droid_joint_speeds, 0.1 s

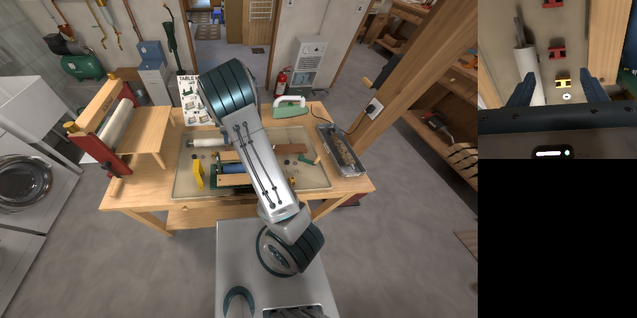R joints -37 38 -27 96 21 51 -88, 572 169 150, 0 0 -100, -100 0 0, 64. Torso joints 600. Base. Camera -3 145 742, 59 -4 -81, -7 -100 0

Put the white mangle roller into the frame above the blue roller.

[0.17, 0.43, 0.09, -0.92, -0.01, 0.46, 0.18, 0.41, 0.002, 0.000, 0.000, 0.00]
